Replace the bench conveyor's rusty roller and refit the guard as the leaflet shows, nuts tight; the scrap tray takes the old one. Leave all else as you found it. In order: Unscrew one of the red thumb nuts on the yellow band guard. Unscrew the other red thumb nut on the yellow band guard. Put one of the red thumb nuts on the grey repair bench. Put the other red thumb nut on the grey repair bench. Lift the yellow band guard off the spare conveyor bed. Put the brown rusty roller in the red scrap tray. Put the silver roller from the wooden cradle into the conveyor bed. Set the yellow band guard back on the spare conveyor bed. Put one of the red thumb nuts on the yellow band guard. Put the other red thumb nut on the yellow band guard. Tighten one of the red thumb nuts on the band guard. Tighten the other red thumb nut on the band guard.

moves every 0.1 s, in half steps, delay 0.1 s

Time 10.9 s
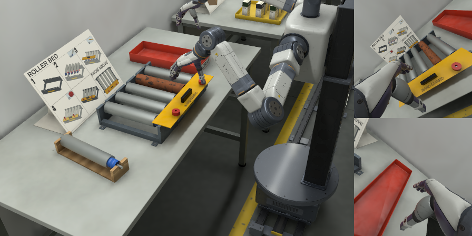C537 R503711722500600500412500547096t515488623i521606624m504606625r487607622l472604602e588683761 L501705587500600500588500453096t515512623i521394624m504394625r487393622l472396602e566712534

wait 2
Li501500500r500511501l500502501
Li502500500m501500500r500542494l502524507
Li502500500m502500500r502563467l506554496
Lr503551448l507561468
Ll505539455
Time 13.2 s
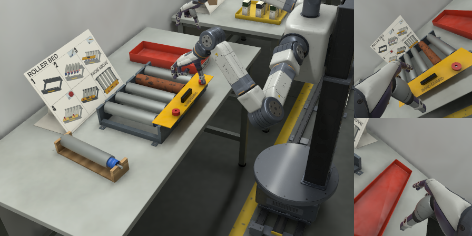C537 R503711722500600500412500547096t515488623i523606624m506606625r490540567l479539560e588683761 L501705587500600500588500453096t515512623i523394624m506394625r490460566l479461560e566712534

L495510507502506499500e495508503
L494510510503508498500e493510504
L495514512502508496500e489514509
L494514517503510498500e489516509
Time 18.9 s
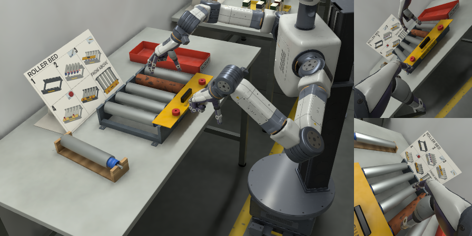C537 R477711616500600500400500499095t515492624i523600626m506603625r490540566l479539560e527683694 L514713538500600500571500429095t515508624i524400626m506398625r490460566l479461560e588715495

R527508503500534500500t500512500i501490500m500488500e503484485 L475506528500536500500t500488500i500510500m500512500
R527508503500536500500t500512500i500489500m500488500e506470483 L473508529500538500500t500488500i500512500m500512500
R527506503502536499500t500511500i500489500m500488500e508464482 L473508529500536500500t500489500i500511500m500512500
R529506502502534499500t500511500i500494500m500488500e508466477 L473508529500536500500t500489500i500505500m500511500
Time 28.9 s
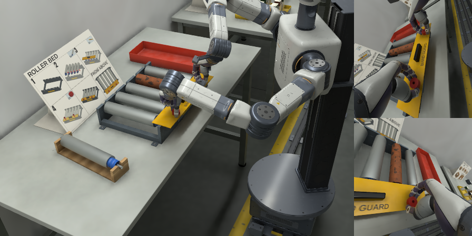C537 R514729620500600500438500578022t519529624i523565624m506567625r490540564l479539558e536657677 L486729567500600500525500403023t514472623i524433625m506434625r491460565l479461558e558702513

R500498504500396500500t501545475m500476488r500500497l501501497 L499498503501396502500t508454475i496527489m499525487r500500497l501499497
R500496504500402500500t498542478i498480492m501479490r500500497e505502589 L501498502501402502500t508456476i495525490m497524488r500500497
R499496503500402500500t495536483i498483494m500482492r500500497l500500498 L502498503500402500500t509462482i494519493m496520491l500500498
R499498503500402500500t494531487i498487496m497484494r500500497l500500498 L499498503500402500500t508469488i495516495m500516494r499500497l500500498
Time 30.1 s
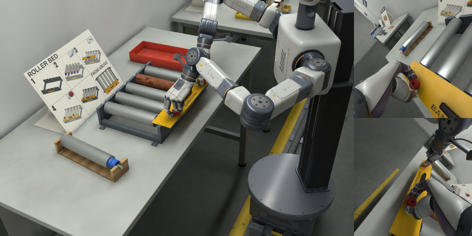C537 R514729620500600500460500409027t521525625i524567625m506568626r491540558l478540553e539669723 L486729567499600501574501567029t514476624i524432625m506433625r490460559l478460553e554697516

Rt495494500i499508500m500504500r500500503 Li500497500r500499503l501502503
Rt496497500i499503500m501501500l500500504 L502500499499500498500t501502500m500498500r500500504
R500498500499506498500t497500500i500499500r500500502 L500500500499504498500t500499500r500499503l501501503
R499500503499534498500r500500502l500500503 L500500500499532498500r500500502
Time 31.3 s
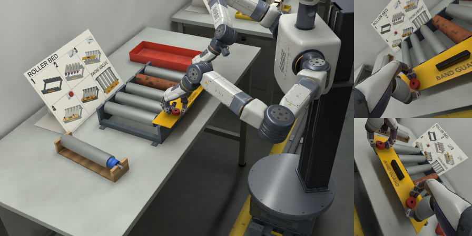C537 R514729620500600499400500501036t515521624i524572625m506572625r490540566l479539560e537660704 L487729567500600499591499458037t515479624i524428625m506427625r491460566l479461559e568700504

R502500499502602499500 L497500499502600499500e478512517
R500500500502602499500 L498500501502602499500
R500502500502606499500 L498500501500606500500
R502502499501610497500e502508423 L500500500501610502500
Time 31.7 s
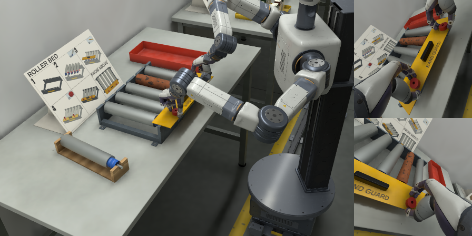C537 R514729620499600499436500577036t515521624i524572625m506572625r490540566l479539560e536657680 L486729567500600500528499404036t515479624i524428625m506427625r491460566l479461559e560704511

R502502499501608497500t500505500i500496500m500495500e487538445 L500500500500610500500t500496500i500505500m500505500
R500498500500608500500e473562465 L500500500500610500500
R499502503502562499500t500505500i500496500m500495500 L499498503t500496500i500505500m500505500
R500502500500474500500t500504500i500496500m500495500e505488504 L499500503497476499500t500496500i499500500m501500500
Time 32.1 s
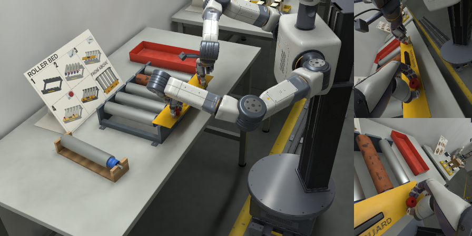C537 R514729620500600500498500600029t515524625i524568625m506568625r490540566l479539560e533665672 L486729567500600501461501408029t515476624i524432625m506432625r491460566l479461559e548701525

R503500498500412500500t500501500i500501500m500499500e526442522 L502500496497412499500i500499500
R506498499500392500500t502520494i498493498m500491496r500500498l500501499e526442541 L506496494500392500500t500492498i499505499m500505498
R503498501500392500500t503538484i497484494m499482491r500500497l500500497 L502498499500390500500t503473490i498517495m499516494r499500498l500500498
R497500502500394500500t505546476i497476491m499476488l501500497 L497500502500390500500t506458479i497525491m498525489r500500497e568488438
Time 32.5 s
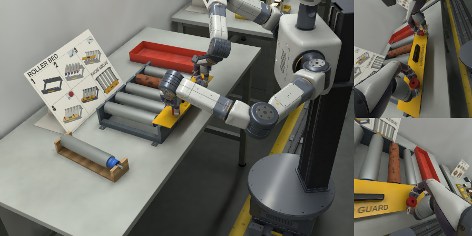C537 R515729620500600500433500574024t517527624i523566625m506566625r490540565l479539558e537656680 L487729567501600499530499405024t515472624i524433625m506432625r490460565l479461559e560704510

R497498502500396500500t504546475i497476491r500500497l501501497e504492583 L498500501501392502500t507454474i496526489m499526487l501500497
R498498501500398500500t504547474m498477488r500500497l501501497 L498500501501398502500i496526490m500524488r500500497
R496498500500398500500t503543478i496480493m496479490 L496500500501398502500t504457477i497525490m504520490r500500497l501499498e515490487
R496498500500400500500t502536483i498483494m498482492r500500497l500500498 L497500499500400500500t500461481i499523492m506515493l500500498
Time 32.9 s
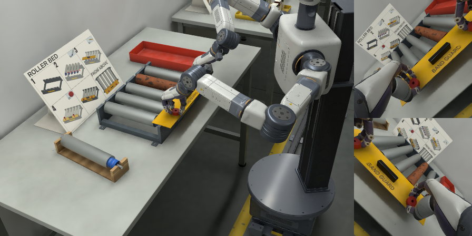C537 R515729620500600501400500507022t517529624i523566625m503565624r490540561l479540555e537657698 L487729567500600500588500452020t519471623i523433625m500439623r490460562l479461556e569699503

R497498502498402501500t499529489i499486496m502486495l500500498e507534600 L498500501500400500500t497467486i498520494m505512495r500500497l500500498e476506518
R497498502497404499500t498523492i499489497m501489496r500501497l500500498 L498500504500402500500t496474490i498516495m501510496l500500498
R496500500499404498500t497518495i499492498m501491497r500500498e513532578 L497500502500404500500t496481494i498511497m501507497
R496500500497410499500t499508498i500496499m500496498r500500499 L497500499497408499500t501491498i499504499m501504499
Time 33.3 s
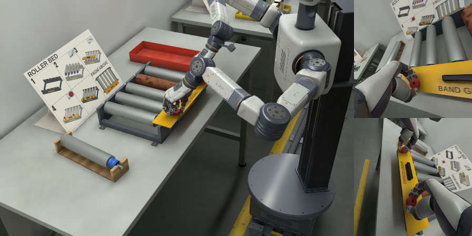C537 R515729620500600501421501439023t517527624i524566625m506566625r490541558l479540552e539664717 L487729567500600501598500522023t513472624i525435625m505435625r491460559l479460553e562699509

R496498500497416499500t501500500i501500500m499500500r500500502l500500501 L497500499497414499500t504499500i499498500m500501500r500500501l500500501
R496498500497428499500t501498500i500503500m499502500r500500502e500530523 L499500498499424498500t505501500i499496500m499499500e454480548
R497500499497480499500t500497500i500504500m500504500e497520511 L499502498499478498500t504502499i499494500m499497499e489472513
R499500498499542498500t498493500i499507500m501507500r500500502l500500502 L500502500499542498500t503506499i500492500m500493499r500500502l500500502
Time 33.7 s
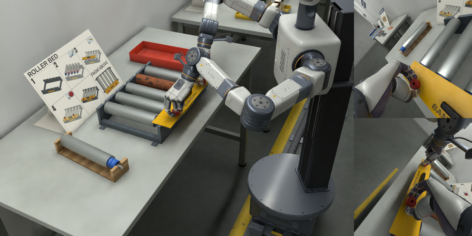C537 R514729620500600500454500411029t518524625i525569625m505568625r490540560l478540553e539670723 L486729567499600500579500562029t516476624i524431625m504433625r491460560l479460554e555695516

R501500497499576498500t498495500i499504500m501504500l500500503 L502502499499576498500t501505500i500497500m501493500r500499503l500501504
R501498497500588500500t498497500i499501500r500500502l500500503 L502500496500588500500t498503501m502496501r500500504
R500500500500596500500t499501500r500500502l500500503 L501500497500594500500t498500501r499499503l500500503
R497500499500598500500t499501500r500500502 L500500500500596500500t498498500r499500502
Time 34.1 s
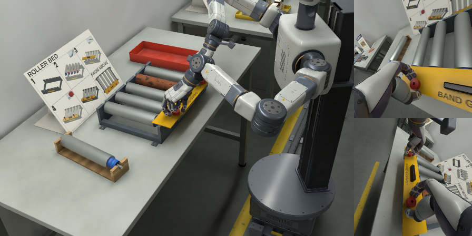C537 R514729620500600499411500455037t516520625i524572625m506572625r490540562l478540557e539662714 L486729567500600500600500505038t516480625i524427625m506427625r490460564l478461558e565698507

R497502499502600499500r500500502e493458400 L500502500502600499500r500500502l500500501
R499500498503602501500r500500502l501500501 L499500498502602499500
R502500499503602501500r500500502 L501500497502602499500l501500501
R500500500502602499500r500500502 L500500500502602499500
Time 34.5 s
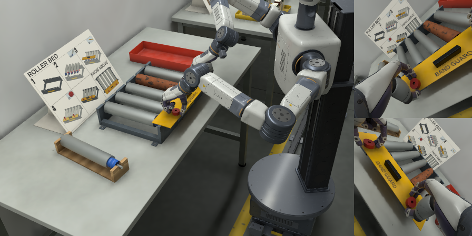C537 R514729620500600499401500517036t515521625i523572625m506572625r490540564l479540558e538656699 L486729567500600499583499444036t515479624i524428625m506427625r490460566l478461559e569700504

R498502501502604499500l500499501 L498500501502604499500
R500502500502608499500e498506413 L498500501501606502500
R502500499502610499500 L498502501501610502500
R502500499500612500500t500505500i500496500m500495500e479548448 L500500500500612500500t500496500i500505500m500505500e429482573
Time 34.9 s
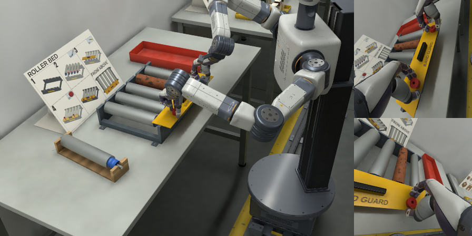C537 R514729620499600500451500587036t515521625i523572625m506572625r490540566l479539559e537656676 L486729567499600500510500401036t515479624i524428625m506427625r490460566l479461560e557704514

R500502500499610498500e468572468 L499500503499610498500
R499502503501568497500t500505500i500496500m500495500 L498498504499568498500t500496500i500505500m500505500
R501500502502484499500t500505500i500496500m500499500 L501500502499486498500t500496500i499500500m500499500
R503498498500416500500t501507499i500498500m500497499e520452523 L504498495498418501500t500494499i499504499m500503499e555510431
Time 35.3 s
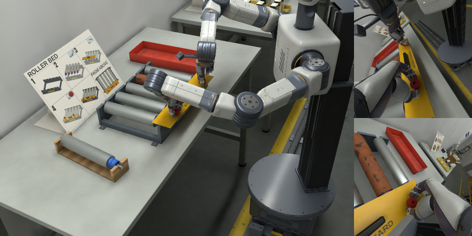C537 R514729621500600500497500600028t515524625i523567625m506567626r490540566l479539559e533665671 L486729568500600501463501407028t515475624i524432626m506433625r490460566l479461560e548701525

R503498498500392500500t502527491i499489497m500488495r500500498l500500498e526436538 L506498494498390501500t503474492i498514496m500513495r500500498l500500498
R501498502500388500500t504542480i497480493m499479490r500500497l501500497 L503498501500388500500t506459480i497525491m499522490r500500497
R500500504500390500500t503542478i497478491m499477489 L499500503500390500500t507455475i497528489m499526487l501500497
R500498504500396500500t501539481i497480492m500478490r500500497l501501497 L498498501501394502500t507456476m499525488r500500497
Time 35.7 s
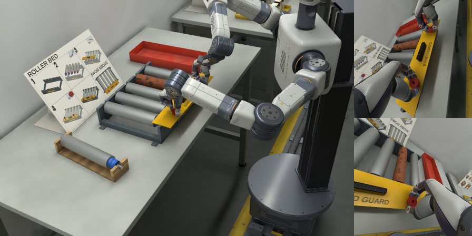C537 R514729620500600500421500561021t520529624i523565625m504565625r490540563l479539557e537656683 L486729567501600499548499412021t515471624i525434625m504435624r490460563l479461558e564702507

R499498503500400500500t499536483i498482493m501481492r500500497e507498588 L499498503501400502500t506459478i495525490m501522490r500500497l501500497
R498498504500402500500t496531487i498485495m501484494l500500498 L500498504501404502500t506464483i492521493m503514494
R499498503498400501500t496527490i499489497m500487495r500500497l500500498 L500498504500404500500t506471488i492517494m502511495r499500497l500500498
R498498504498400501500t494521493i499492498m500489496l500500498 L499500505500402500500t505479493i494515496m502508497l500500498e478496515
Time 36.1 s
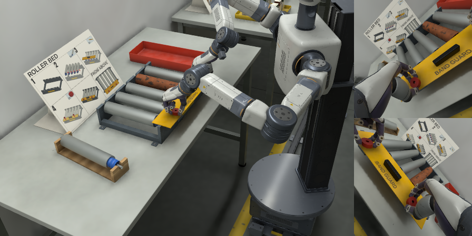C537 R515729620501600500400501503022t519528624i523564625m506566625r490540561l479540554e537656697 L487729566500600500591500458020t514470623i527433626m504437624r491460561l480461555e569699503

R498498504498400501500t494515495i499495498m500492497r500501497l500501498 L497500506498402501500t504487497i495511497m502504499r500499497l500500498
R498500504500402500500t494511497i499496499m500494498l500501498e514532580 L496500505498404501500t502493499i496508498m502501500r500499497l500499498
R496500505498406501500t498506499i500498500m500497499r500500499l500500499 L497500506499408498500t502496499i499504499m500501500r500500499l500500499
R496498505498414501500t502501500i500500501m500499500r500499501l500499501 L499500505499414498500t501498499i502499500m499500500r500501502l500500501
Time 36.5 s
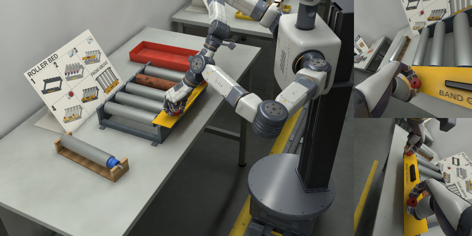C537 R515729620500600501429501430024t517527625i524565625m506567626r491541557l479541552e539665719 L487729566500600501593500536023t513473624i524433626m506437625r490459557l479460552e560697510

R495498503498420501500t502499500i500502500m500502500e502528527 L497500506497420499500t502500499i502497500m499498499e449482552
R495500503497466499500t500497500i500504500m500504500e497526515 L496500505497468499500t503502500i502495500m499496500e481470523
R497500502498530501500t498493499i500507499m500507499r500500502l500500502 L497500502497532499500t504506500i500493500m499492500r500500502l500500502
R500500500500572500500t496494500i500507500m500504500r500500503 L502500499499572498500i499496500m501491500r500499503l500501504
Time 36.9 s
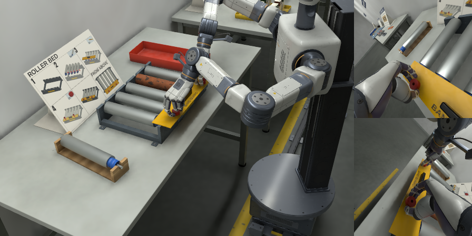C537 R514729621501600500450501413030t519524625i524569626m506570626r491540559l478539553e539670723 L486729567500600500581500559030t514476624i526430626m504433625r490460560l479460554e555694516

R501498495500586500500t497497500l500501504 L504500495500586500500i498499500m502494500r500499503
R501500497500594500500t498500500i499500500r500500502l500500503 L502500496500594500500t500500501m502499500r500499503l501500504
R499500498501596502500t499502500i500498500r500500502l500500503 L500502500500596500500i499501500m501501501r500500502l501500502
R500500500501598502500i500498500r500500502 L498502501500598500500t500498500r500500502
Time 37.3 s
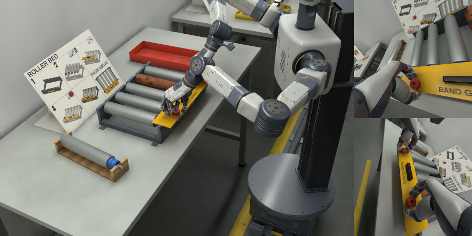C537 R514729620501600500408501460038t516520624i524574625m506573626r491540562l478540557e539662714 L487729567500600499600500499038t515480625i525427626m506427625r490459563l479461558e565696507

R500500500501598502500r500500502l501500502 L499500498503598501500r500500502l500500501
R500500500502598499500r500500502e498472402 L501500497503598501500
R500500500502596499500 L499500498500598500500
R500500500502600499500r499500502 L498500501500602500500
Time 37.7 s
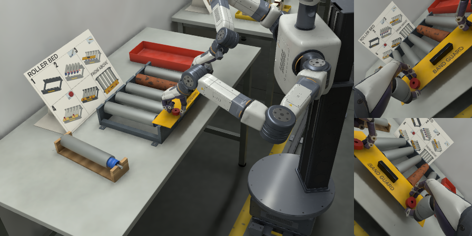C537 R514728620500600499408500540036t515521625i524572625m506573626r491539565l479540559e538654690 L487729567500600499568499427036t515478624i524428626m506427626r490459566l479461560e567701505

R500502500502604499500r499501501 L498502501502604499500
R500502500502606499500l500499500 L498500501502606499500e440502556
R502502499500610500500t500505500i500495500m500494500e486536439 L498500501500610500500t500496500i499506500m500506500e432484570
R502500499500608500500e469568462 L500500500500608500500
